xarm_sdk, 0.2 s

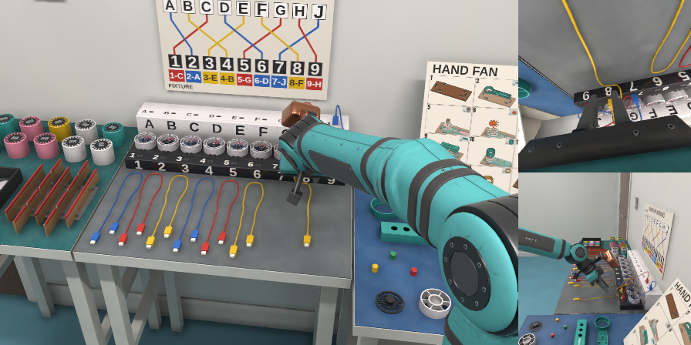R 702 -196 863, 48 -37 -80, 61 80 -1, 24. Base. Camera -111 387 1607, 70 -39 -59, -49 -87 0
arm.set_servo_cartesian([702.1, -195.7, 863.2, -179.2, 37.3, 143.1])
arm.set_gripper_position(183)
base.move(0.0, 0.0, 0.0)

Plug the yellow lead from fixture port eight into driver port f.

arm.set_servo_cartesian([680.5, -179.8, 865.0, -179.8, 24.2, 143.1])
base.move(-0.1, 0.0, 0.0)
